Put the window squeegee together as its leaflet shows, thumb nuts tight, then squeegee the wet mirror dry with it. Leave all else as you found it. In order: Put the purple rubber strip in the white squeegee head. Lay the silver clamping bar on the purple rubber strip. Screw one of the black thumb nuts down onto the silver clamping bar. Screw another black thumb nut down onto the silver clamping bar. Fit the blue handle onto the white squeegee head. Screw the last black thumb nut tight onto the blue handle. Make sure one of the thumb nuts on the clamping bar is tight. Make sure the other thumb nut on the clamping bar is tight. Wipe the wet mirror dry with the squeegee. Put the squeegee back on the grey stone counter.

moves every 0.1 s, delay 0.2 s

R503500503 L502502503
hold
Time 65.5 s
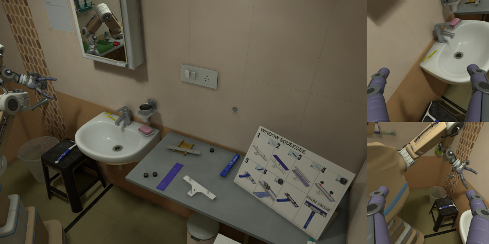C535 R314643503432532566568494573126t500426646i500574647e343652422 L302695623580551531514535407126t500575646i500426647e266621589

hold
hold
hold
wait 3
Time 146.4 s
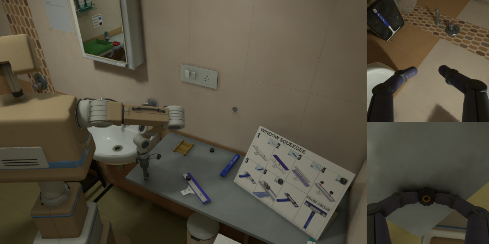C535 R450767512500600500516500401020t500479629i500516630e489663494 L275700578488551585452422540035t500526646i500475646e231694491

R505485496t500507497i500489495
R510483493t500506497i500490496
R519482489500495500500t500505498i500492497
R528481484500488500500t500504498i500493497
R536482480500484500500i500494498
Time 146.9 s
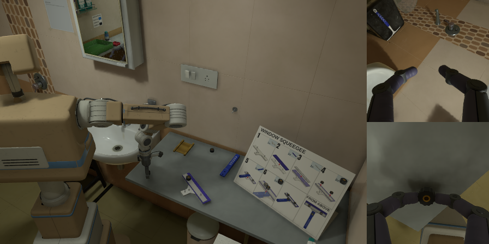C535 R454761510500600500517500401020t500480630i500516630e491658491 L275700578488551585452422540035t500526646i500475646e231694491

R541484477500483500500t500503499i500495498
R544487476500482501500
R544489476500482501500t500502499i500496498
R545491476500482500500
R545493476500482499500i500496499
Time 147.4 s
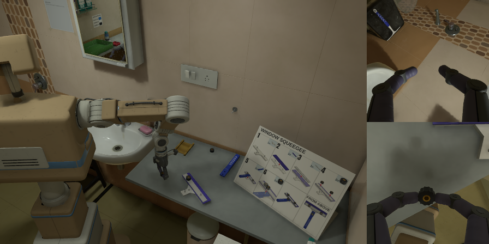C535 R476753499499600500546500411021t500479630i500517631e494639473 L275700577488551585452422540035t500526646i500475646e231694491

R546494475500482499500
R544496476500482500500t500503499
R546498475500482500500i500496498e499497495
R545500475500482500500e500501497
R542503477501482499500
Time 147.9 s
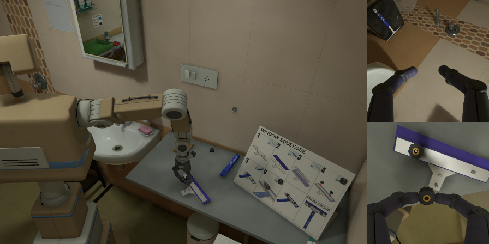C535 R501750486500600499573500432021t500479630i500517631e492629466 L275700578488551585452422540035t500526646i500474646e231694491

R536509480500482499500t500502499
R525508486500486499500
R511503494500493499500
hold
Rt500503499
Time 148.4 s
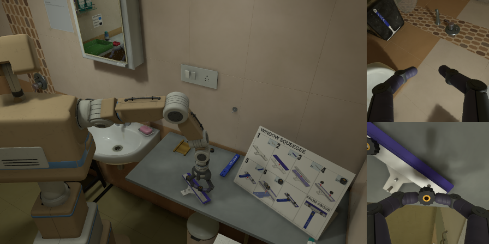C535 R520754477500600500590500457021t500479630i500517631e493633468 L276700578488551585452422540035t500526646i500475646e231694491

hold
hold
hold
R498499499
hold
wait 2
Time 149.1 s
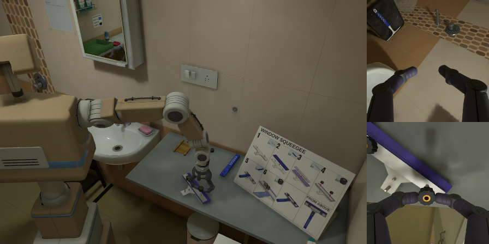C535 R520754476500600500590499457021t500479630i500517631e493634468 L275700578488551585452422540035t500526646i500475646e231694491

R500505498
R500511498
R500511499
R500508499500500500500
R499506499
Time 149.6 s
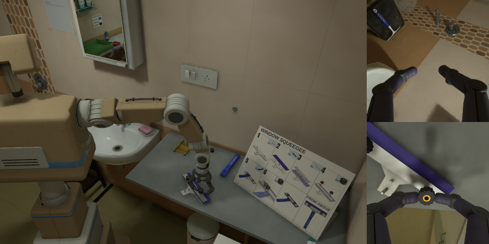C535 R520757476500600500590500457021t500479630i500517631e493636469 L275700578488551585452422540035t500526646i500475646e231694491

R499504498
R499503499
R499502499500504500500
R499501499500523500500
R498499499500543500500
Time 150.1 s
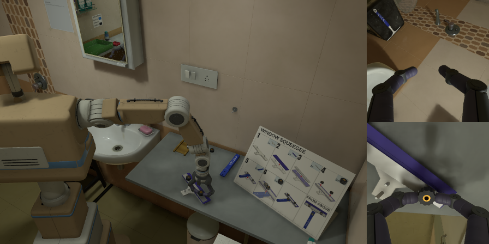C535 R520761476500600499590500456021t500479630i500517631e494640471 L275700577488551585452422540035t500526646i500475646e231694490

R498498498500551500500
R498499498500553499500e500502492
R498498499500552499500i500495498
R498498500500551500500
R498499499500551500500
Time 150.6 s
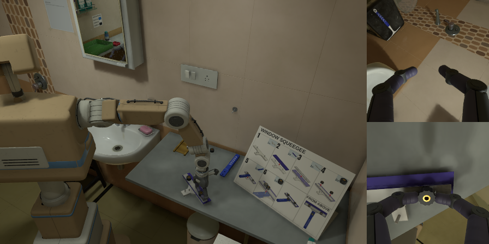C535 R520761476500600500528500404021t500479630i500517631e494640470 L275700578488551585452422540035t500526646i500475646e231694490

R498499500500551500500
R498498500500551500500
R498498500500550500500e499502491
R499499500500551500500
R499499500500551500500
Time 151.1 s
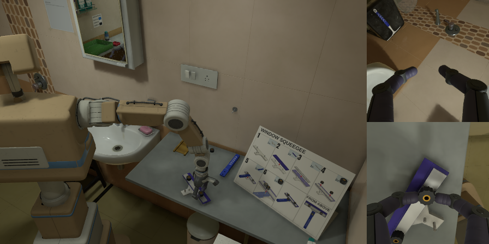C535 R519761476500600500437500422021t500479630i500517631e494641467 L275700578488551585452422540035t500526646i500475646e231694490

R499498500499550500500
R499498500499552500500
R500499500500552499500e499507490
R500499501500551499500
R500498500500551500500
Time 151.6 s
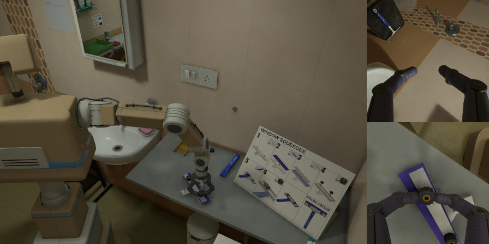C535 R519762477500600499400500509021t500479630i500517631e493643463 L275700578488551585452422540035t500526646i500474646e231694491

R500498500500551500500
R500499500500552500500
R500499500500551500500e496510490
R500498499500551500500
R500498499500550500500
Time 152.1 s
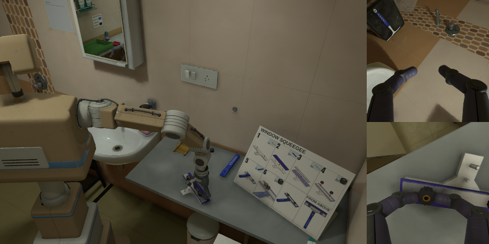C535 R520762477500600500452500588021t500479630i500517631e492646459 L275700578488551585452422540035t500526646i500475646e231694491

R501499499500552500500
R501499499500551499500t500502499i500496498
R500498498500551499500
R500498498500552500500
R500499498500551500500t500503499e495517492
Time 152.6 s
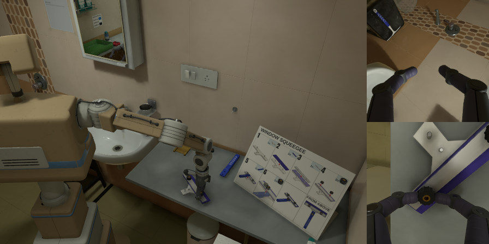C535 R520762477500600500544500590021t500479630i500517631e490652453 L275700578488551585452422540035t500526646i500474646e231694491

R499499498500551500500
R499498498500550500500
R499499498500548500500i500495498
R499499499500530500500
hold
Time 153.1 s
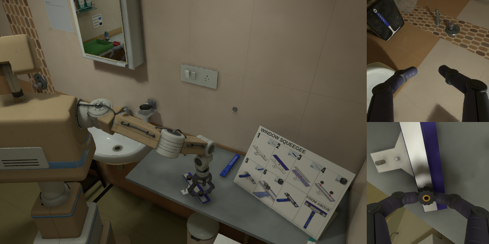C535 R521762476499600500599501514021t500479630i500517631e487659449 L275700577488551585452422540035t500526646i500475646e231694491

R499498499500501499500
hold
R499499499500500500500
hold
hold
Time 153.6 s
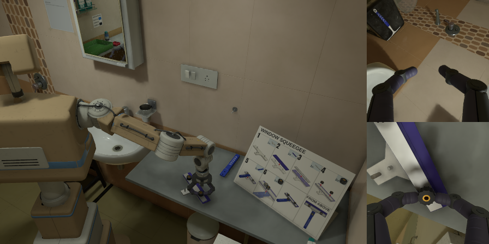C535 R520762476500600500600500496021t500479630i500517631e486661448 L275700578488551585452422540035t500526646i500475646e231694491

R500498499500498500500i500497499
R500497500500495500500t500501500i500499500
R499497500500490500500t500499500i500501500
R499498500500485500500t500497500i500503500
R499498499500483500500t500495499i500505499
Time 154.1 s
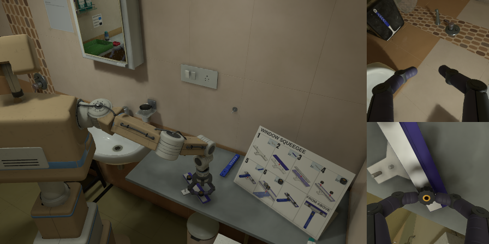C535 R521761477500600500600500502022t500479630i500517631e487661448 L275700578488551585452422540035t500526646i500475646e231694491

R499498500501482500500t500493500i500510499
R499498500500483500500t500496500i500508500
R500498500500483500500i500505500
R499498499500483500500i500501500
R499498500501483500500
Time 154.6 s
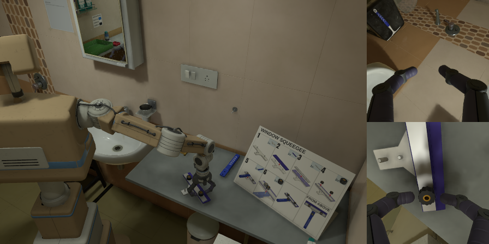C535 R521761477500600499594501533038t500472630i500527631e488658449 L275700577488551585452422540035t500526646i500475646e231694491

R499497500500483500500
R499497500500483500500
R499498499500483500500
R499499499500481500500
R499498500501468500500
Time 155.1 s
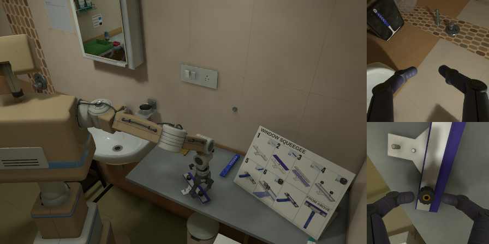C535 R521761477499600499578501562039t500472630i500527631e489655451 L275700578488551585452422540035t500526646i500475646e231694491

R499498501501455500500
R498498501500450500500
R498498501500449500500e503491508
R498498500500449500500
R498499499501449500500
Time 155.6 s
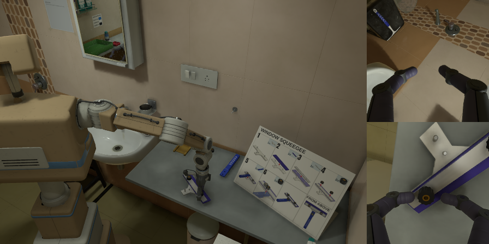C535 R520761478500600499515501599039t500472630i500527631e491650454 L275700578488551585452422540035t500526646i500475646e231694491

R497499499501448500500
R497498500500448500500
R498498499500449500500
R498498499500448500500e502495506
R498498498500449500500
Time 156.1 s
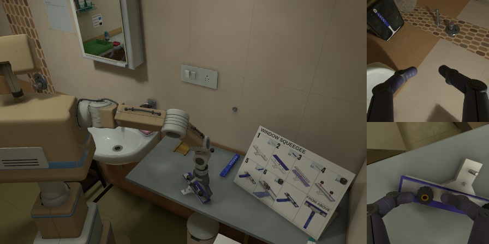C535 R520761478500600500425500567039t500472630i500527631e492645459 L275700577488551585452422540035t500526646i500475646e231694491

R498499498501448500500
R498499498501448500500
R499498498500449500500
R499498497500448500500
R499498497500449500500
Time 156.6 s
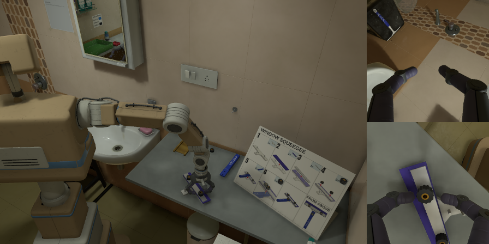C535 R519761477500600500403499474039t500472630i500527631e493642463 L275700578488551585452422540035t500526646i500475646e231694491

R499498498501448500500e500497502
R500499498501449500500
R501499498500449500500
R501498498500449500500
R500499498501449500500
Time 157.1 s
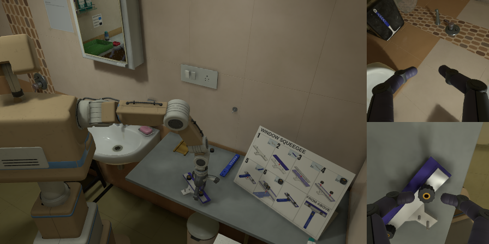C535 R519761477499600500468499405039t500472630i500527631e494640467 L275700577488551585452422540035t500526646i500475646e231694491

R500500499501448500500
R501500499500447500500
R501499499500451500500
R500499499500469500500
hold
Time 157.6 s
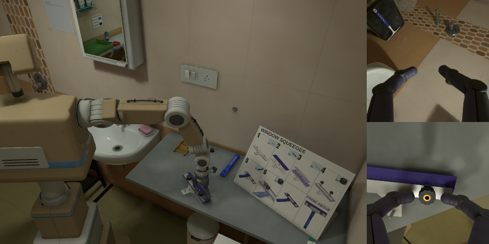C535 R520761476499600499561500421039t500472630i500527631e494640471 L275700578488551585452422540035t500526646i500475646e231694491

hold
hold
Rt500506500i500495500
hold
Ri500495500
Rt500502500i500495500
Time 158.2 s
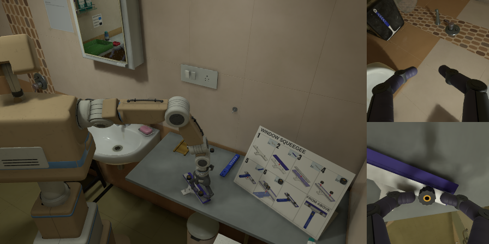C535 R520762476500600499574500433033t500475630i500525631e494640472 L275700578488551585452422540035t500526646i500475646e231694490

Rt500502500i500495500
Rt500502500
Rt500503500
Rt500501499i500496498
Rt500506496i500488494
Rt500508495i500484492
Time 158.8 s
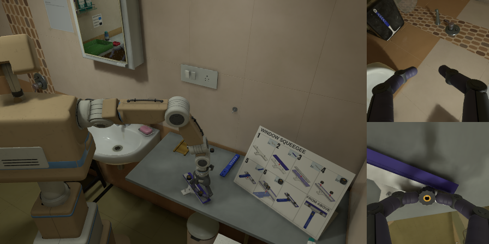C535 R520761476500600499574500433023t500479630i500519631e494640472 L275700578488551585452422540035t500526646i500475646e231694491

R499498499501512500500t500507496i500487493e500501495
R499499499500534499500t500508497i500488495
R498499499500548499500t500507497i500490496
R498499499500553500500
R499499499500553500500i500491496
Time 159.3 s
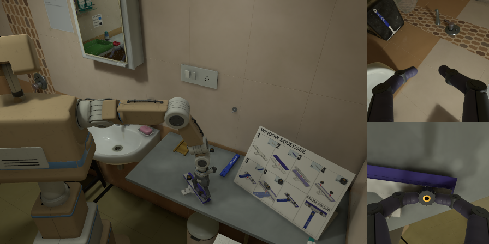C535 R520762476500600500548500412020t500480629i500517630e494641471 L275700577488551585452422540035t500526646i500475646e231694490

R499499499500552500500t500505498i500492497e500502494
R498499499500552500500t500504498i500493497
R498499500500552500500t500504499i500494498
R499499500500553500500t500503499i500495498
R499499500500552500500e499503491
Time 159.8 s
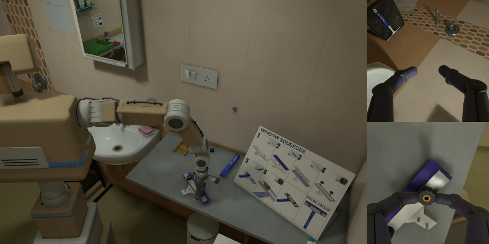C535 R520762476500600500452500412020t500480630i500517630e494641468 L275700578488551585452422540035t500526646i500475646e231694491

R499499500499551500500i500496498
R499499500499552500500t500503499
R499499500500551500500
R499499500500552500500i500495498
R500499500500552500500t500504499i500494498e499507490
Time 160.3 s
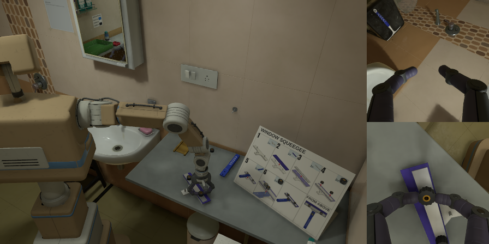C535 R520762477500600500400500493021t500479630i500517630e493643464 L275700578488551585452422540035t500526646i500475646e231694491

R500499499500552499500 Le499498500
R500499499500552499500
R499499499500553500500
R500499500500553500500e497509491
R500499500500552500500
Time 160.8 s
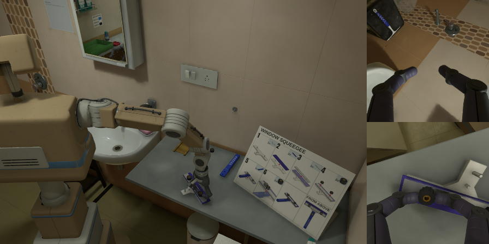C535 R520762477500600500440500580021t500480630i500517630e492645460 L275700578488551585452422540035t500526646i500474646e231694491

R500499500500552500500
R500499499500553500500e496513490
R500499499500553500500
R500499499500552499500i500495498
R500499499500553499500
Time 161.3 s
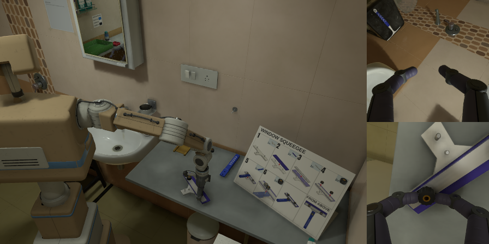C535 R520762477499600499534501594021t500480630i500517630e491651455 L275700578488551585452422540035t500526646i500475646e231694491

R500499499500552499500
R500499499500552500500
R500499499501552500500
R500499499500541499500
R500499499500519499500
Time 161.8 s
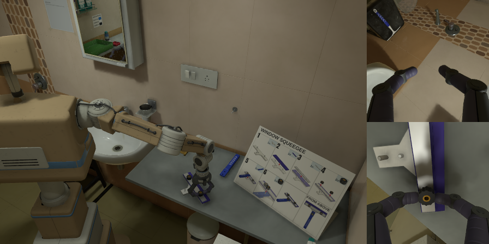C535 R520762477499600500597501522021t500480630i500517630e488658450 L275700578488551585452422540035t500526646i500475646e231694491

hold
hold
R500498499500497500500t500502499i500496499
R500497500500492500500t500501500i500499500
R500497500500474500500t500499500i500501500
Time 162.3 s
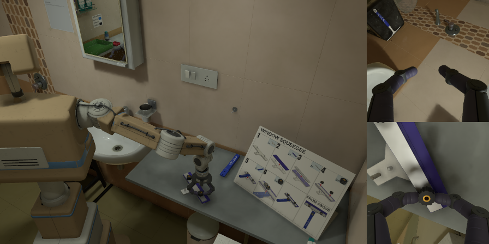C535 R520762477500600500600500496021t500480630i500517630e487660449 L275700578488551585452422540035t500526646i500475646e231694491

R500497501500457500500t500497500i500503500
R499497501500450500500t500495500i500505500e504488506
R499497501501447500500t500492500i500509500
R499497500501448500500t500496500
R498498500500448500500
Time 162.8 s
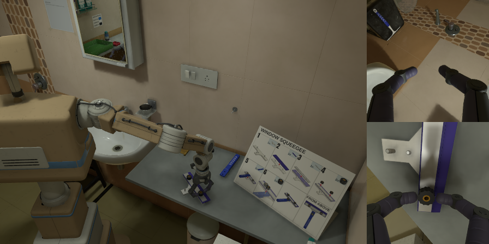C535 R520761477500600499581501558029t500475630i500521631e489656451 L275700578488551585452422540035t500526646i500474646e231694491

R498498500500449500500i500502500
R498498501500448500500
R498498500501447500500e503492507
R497499499501448500500
R497499499500449500500
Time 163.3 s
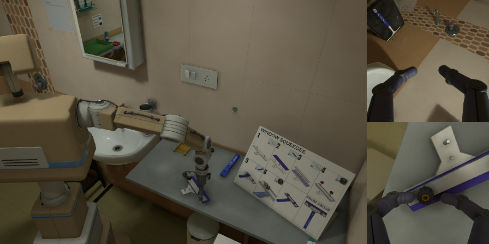C535 R520761478500600499495501600038t500472630i500527631e491649456 L275700578488551585452422540035t500526646i500475646e231694491

R498498499500448500500
R498498499500449500500
R498498498500449500500
R498498499501448500500e501495505
R498499498501448500500
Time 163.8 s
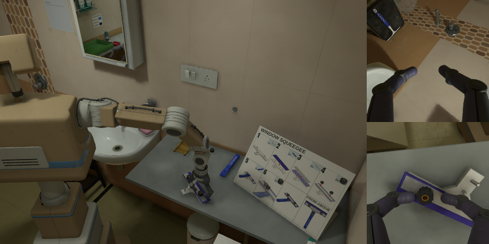C535 R519761478500600499414500551038t500472630i500527631e493644461 L275700578488551585452422540035t500526646i500475646e231693490

R499499498500448500500
R499498498500448500500
R499498498501449500500
R499498497501448500500e500497502
R499499498500449500500
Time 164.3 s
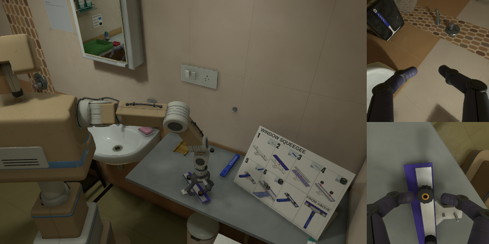C535 R519761478499600499410499456038t500472630i500527631e493642465 L275700578488551585452422540035t500526646i500475646e231694490

R500499498500448500500
R500498498500448500500
R501498498501448500500
R501499499501448500500
R501500499500449500500
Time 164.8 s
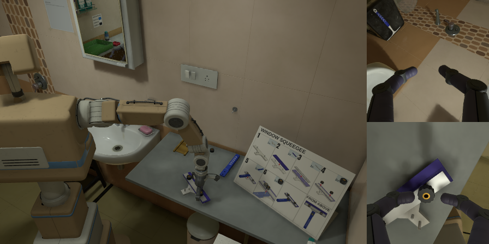C535 R519761477499600499487499401038t500472630i500527631e494640468 L275700578488551585452422540035t500526646i500474646e231694490

R500500499500449500500
R500499499501452500500e500500500
R500499499501470500500
hold
hold
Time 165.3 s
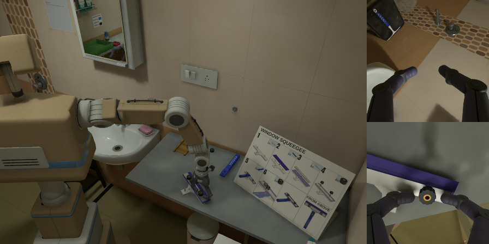C535 R520762477500600500571500430038t500472630i500527631e494640471 L275700578488551585452422540035t500526646i500475646e231694491

R499498500500500500500
hold
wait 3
Rt500506500i500495500
hold
Ri500495500
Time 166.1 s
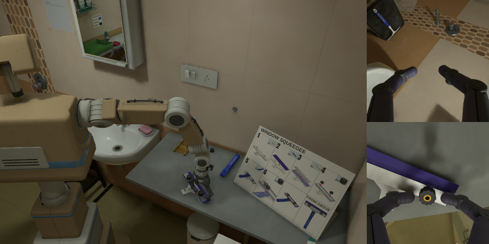C535 R520762477499600500574500433038t500472630i500527631e494640471 L275700578488551585452422540035t500526646i500475646e231694490

Rt500502500i500495500
Ri500495500
Rt500502500
Rt500503500
Rt500501499i500496498
